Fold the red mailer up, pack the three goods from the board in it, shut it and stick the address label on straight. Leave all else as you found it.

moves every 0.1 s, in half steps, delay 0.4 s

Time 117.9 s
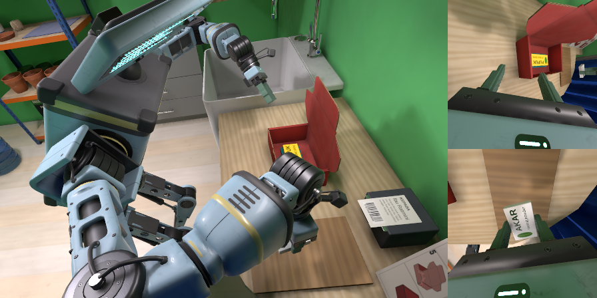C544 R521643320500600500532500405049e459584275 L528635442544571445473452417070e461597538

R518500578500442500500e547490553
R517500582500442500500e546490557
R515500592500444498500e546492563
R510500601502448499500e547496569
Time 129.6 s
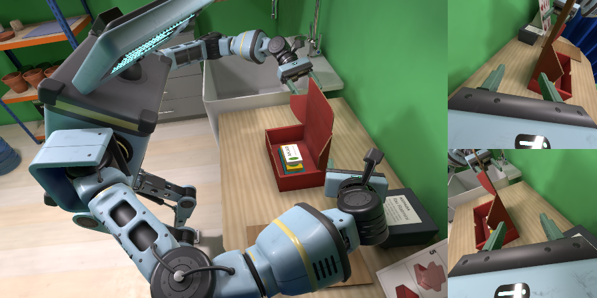C544 R563627356528541587596495472070e474606285 L559628437533540415406506466070e474611524

R491500520500492500500 L486500482500502500500
R480500538498482500500e516512518 L472500464500504500500
R475502545498480500500e514516518 L469502457500506500500
R474502541500482500492e513514515 L474502456502510500494
R472502549500482500500e516508518 L476502447502516500500
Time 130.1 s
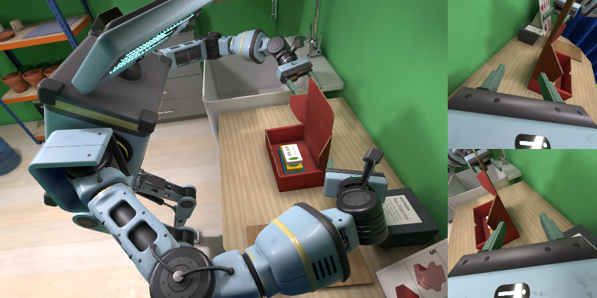C544 R562627356528541587596495472070e474606285 L558628437533541415406506466070e474610525

R472502557498482500478e518502521 L478502439502520500479
R477502560498484500500e522500526 L487500437500516500500
R486502556500488500476e519502525 L496500439500512500475
R496500549500492500500 L505500448500508500500
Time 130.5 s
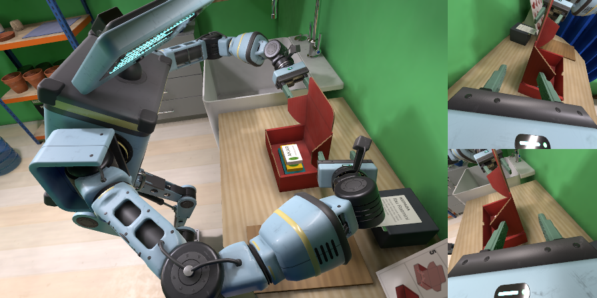C544 R557627366515541590599494486062e477608288 L552628428528541413404506472064e475610524

R503500540500494500479 L508500461500506500478
R507500531 L511500472500504500500
R509500523500498500500 L513500481
R504500524 L509500480500500500500
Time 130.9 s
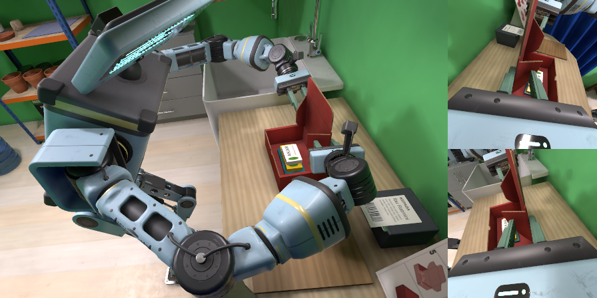C544 R553627378506542591600494496025e481609293 L549628415518542411402506483026e480611516

R499500522502498500497
R497500520502500500500
hold
hold
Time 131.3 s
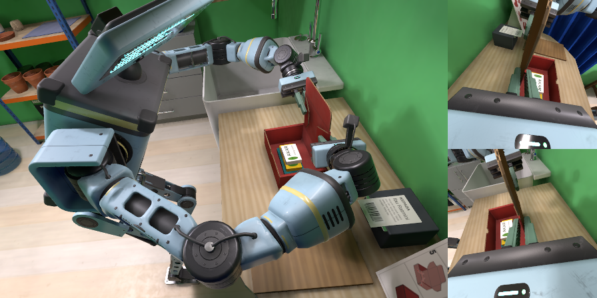C544 R555627381503543590600494499011e484609298 L552628412514542410401506487010e484611511

R497500520502502500518 L500500482500498500518
R497500512502504500500 L498500489498496500500e502490500
R498502500502506500535 L500502502498492500537e492490515
R501502478500508500500 L499502522500490498500e486496525
R502500467500508500525 L494502532500492500525e482498531
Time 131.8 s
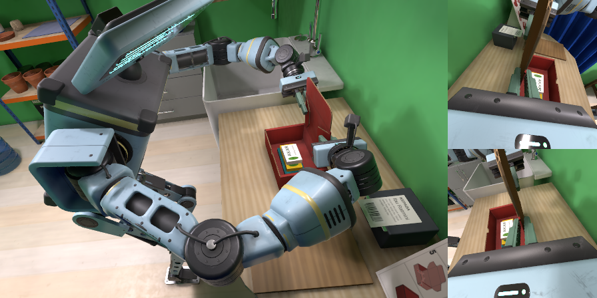C544 R555627381502543590600494500010e485609299 L552628412514542410401506488010e484611510

R504500451500510500500 L494500548500490500500
R505500435502512500507e472496462 L495500565500488500507
R507498436502512500500 L497498563500488500500
R508498449500510500500 L500500551500492500500
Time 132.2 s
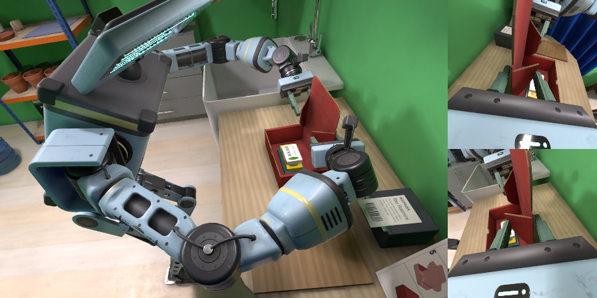C544 R555627380505542591600494497056e483609297 L551628413518542411402506483056e483610512

R505502470 L503500532
hold
hold
hold
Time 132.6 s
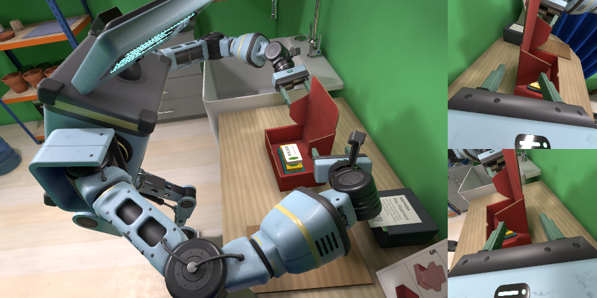C544 R556627367513541590599494489070e478609290 L550628425525541412403506475070e477610521

hold
R500484500491492487500 L508512502503510488492
R500468502481484475500 L515524506508522477482
R501456504473478467500 L518534509511530470500
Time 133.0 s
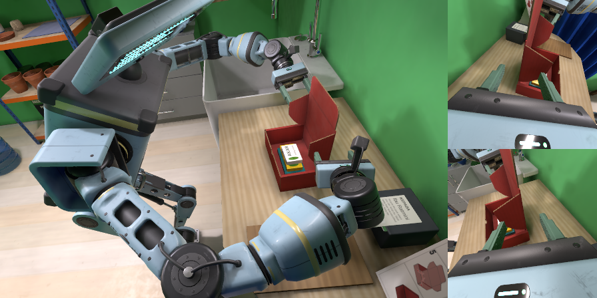C544 R556627365514541590599494487070e477609288 L551628428525541413403506475070e475610524

R501450504470474464500 L522538510513536464489
R501446502469474459500 L524542510513538462500
R501448502466476461500e512446519 L525542508513538462489e528510453
R502450511465482465500e508442518 L523540506513536462500
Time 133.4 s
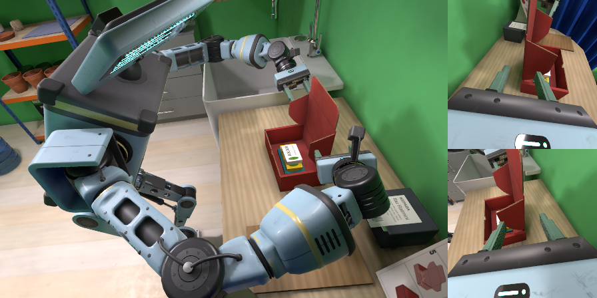C544 R556623365512548587598482496070e478606289 L553631429521542411403517486052e476613521

R501454523463492473500e509440523 L520540501512532466483
R496464542461510484500 L515546479510522476500
R494472560459528492500 L509550457506512485484
R493476572460536496500 L502544441504506493500
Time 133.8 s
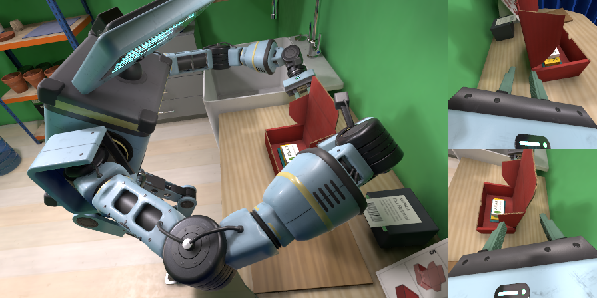C544 R557611366513565575588457521070e481596293 L557640431507546411411543515031e482618512

R490482576459538498490 L497538437
R492496576465536500500e519430591 L493522445
R494508577469530499485 L491510454
R494516577473526500500 L489502462
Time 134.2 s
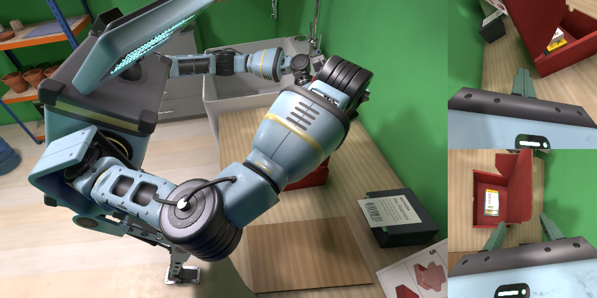C544 R556604376527582551586455526070e483583300 L560650425502550413423556530000e486620502

R494520577475524502494 L489504469
R496516565479520501500 L493500480
R496512550485514501500
R498506524492508500500
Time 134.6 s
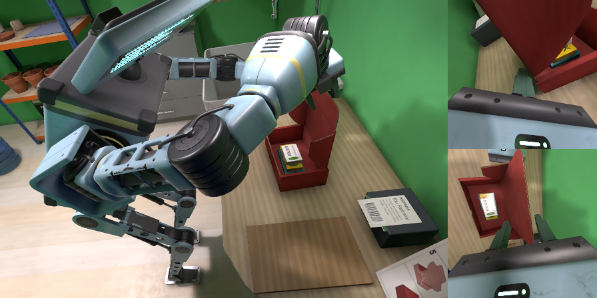C544 R555603392536591521591460515051e488569318 L558654413501550414423556531000e488623495

hold
hold
hold
R498504501500500500497
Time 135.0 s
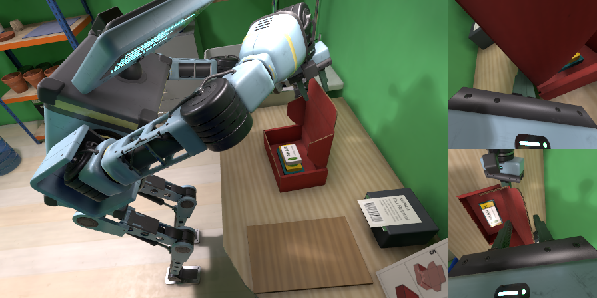C544 R554606405537593503592463508045e491565339 L557654410502550414423556531000e488624495

R496506501500500498500
R498506500501500486500e495492480
R502506499503500472500
R504506499503500462500 L500500500
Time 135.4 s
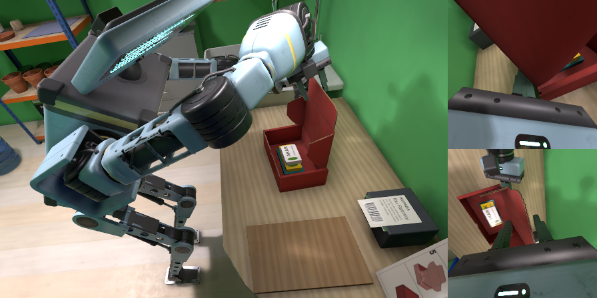C544 R554606405537593502592463507045e491565341 L557654410502550414423556531000e488624495

R502508499505500456500
R500510500505500454497e488484472
R498510500505500454500
R496514499505500456497
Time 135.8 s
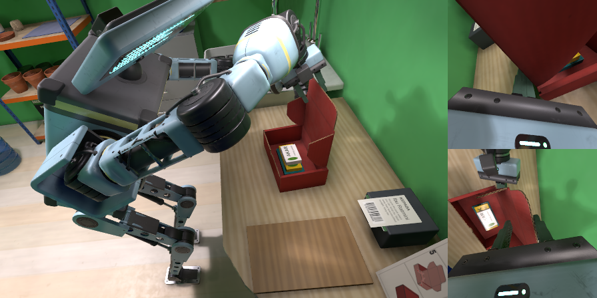C544 R554608405550586503586450507042e490564337 L557654410502550414423556531000e488624495

R496516499505502456500
R498520500505502456497
R502526499503500455500
R506530499503500455497
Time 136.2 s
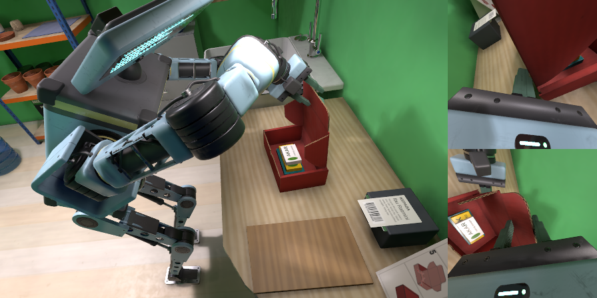C544 R554609405577564506564423505038e487561330 L557654410502550414423556531000e488624495

R506526499505502456500e521536524
R504520499506502460497e518532527
R502516499504502468500
R502510499500500482497
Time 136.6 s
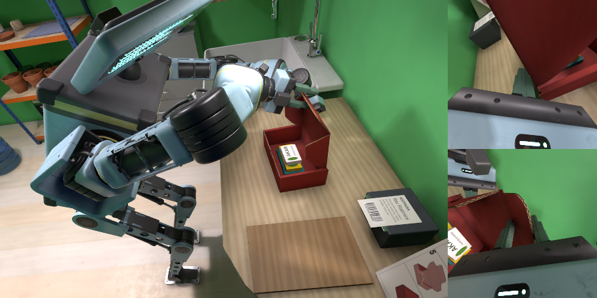C544 R552611405594534507534406503035e488563330 L557654410502550414423556531000e488624495

hold
R504502499500502498497
hold
R504504499500502500497
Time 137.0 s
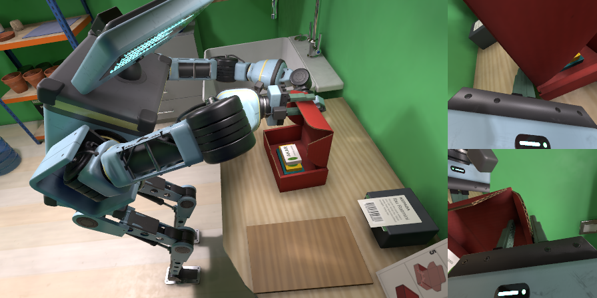C544 R552614405599509508509400501030e492570334 L557654410502550414423556531000e488624495

R500500500500500500500
R500500500500500500497
hold
R504502499498502500497
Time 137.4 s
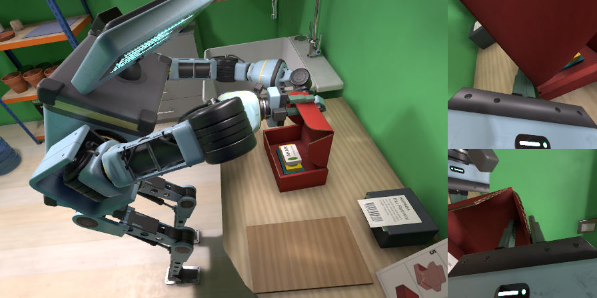C544 R552614405599507508507400500025e493571335 L557654410502550414423556531000e488624495

hold
R504502499500502500497
hold
R504504499500502500497
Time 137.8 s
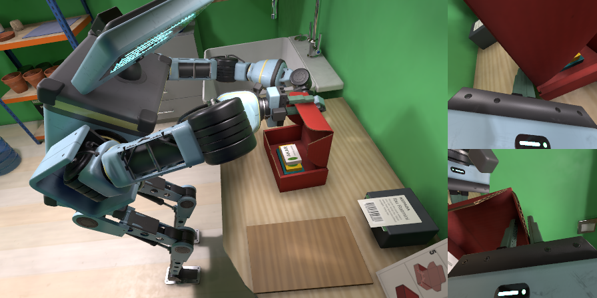C544 R552614405599507509507400500020e493571335 L557654410502550414423556531000e488624495

R508506500498502500500
R511508498496504501497
R508508500
R506504499500502500497
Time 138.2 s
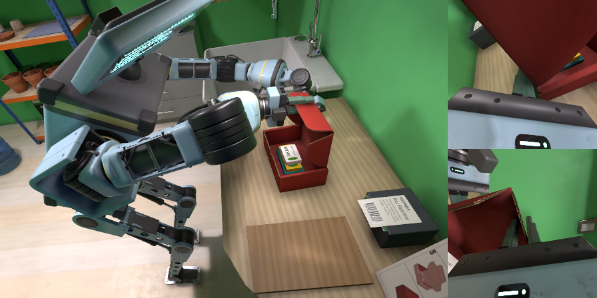C544 R552614405599507509507400500015e493571335 L557654410502550414423556531000e488624495

hold
R502502499500502500497
hold
R504502499498502500497
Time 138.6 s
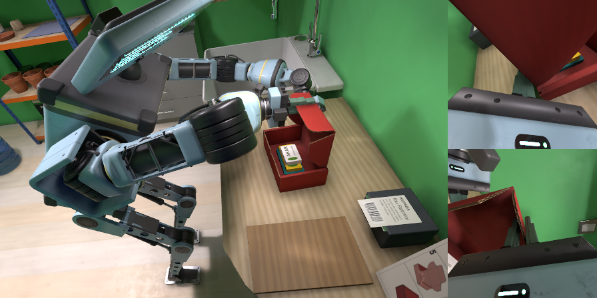C544 R553615405599507508507400501010e493571335 L557654410502550414423556531000e488624495

R504502499498502500526
hold
hold
hold
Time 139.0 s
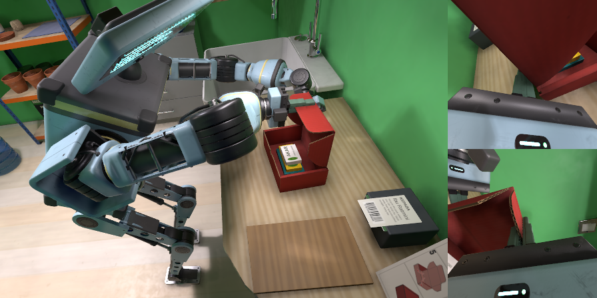C544 R553615405599507508507400501003e493571335 L557654410502550414423556531000e488624495

R499498498499500504485
R484490498499500514500
R467480498498500526514e482462481
R453472499497498536500e474450473
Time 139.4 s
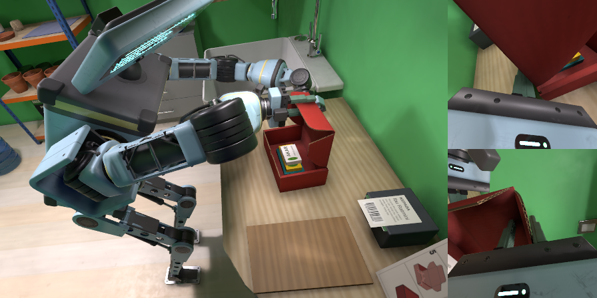C544 R553615405600507507507400501030e493572336 L557654410502550414423556531000e488624495

R449468498496498540533e476460465
R457466498496498540500e482480465
R474464498494500542505e491494471
R496456499494500548500e492492484
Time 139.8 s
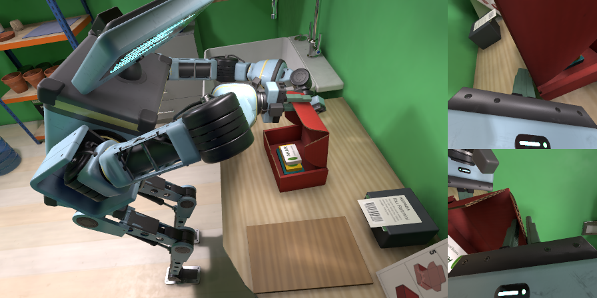C544 R549612405598520507520402502024e491567333 L557654410502550414423556531000e488624495

R510452502496500550500e499498498
R516450504495500552500e504502516
R518460502493498554500
R524476504493498552500
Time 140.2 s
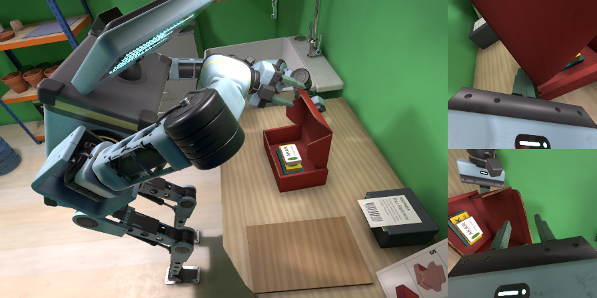C544 R541604405586550507550413505050e487562326 L557654410502550414423556531000e488624495

R528496505494498548500
R534514504495500544500
R538524503496500542500
R536528503497500538500
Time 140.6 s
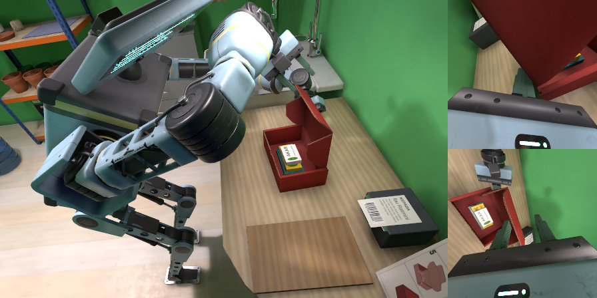C544 R545594405561579504579439508050e487561329 L557654410502550414423556531000e488624495

R532522504498500533500
R522524503498500524500
R508536500
R495544497
